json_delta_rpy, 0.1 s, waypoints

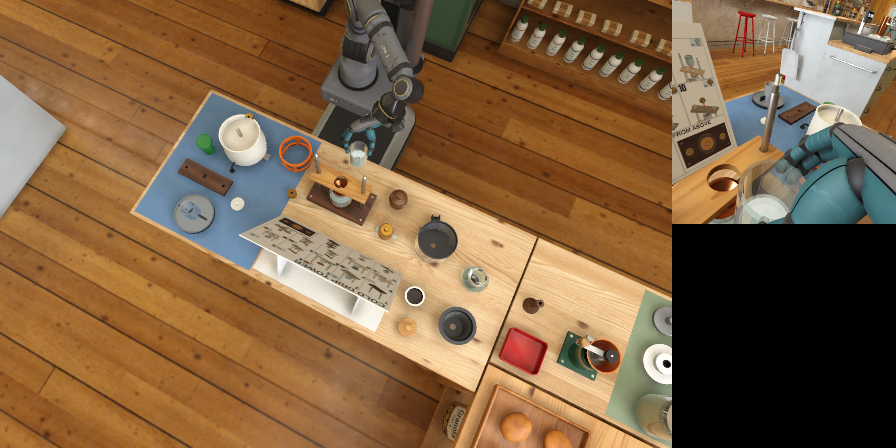R 458 192 216, 51 16 -85, 30 -95 0, 47, tips 13 9 105, 17 69 105, 3 68 106. Base. Camera 953 410 1346, -23 -15 -96, -45 89 -3

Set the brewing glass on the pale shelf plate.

{"arm": {"position": {"x": 26.3, "y": -17.6, "z": 12.6}, "rotation": {"roll": 0.0, "pitch": 0.0, "yaw": -7.5}, "grip": 0.41, "thumb": {"thumb_x": 1.0, "thumb_y": 16.3, "thumb_z": -2.0}, "index": {"index_x": 0.4, "index_y": -10.5, "index_z": -0.9}, "middle": {"middle_x": 0.3, "middle_y": -7.4, "middle_z": -1.2}}, "base": {"forward": 0.1, "left": 0.0, "turn_left": 0.0}}
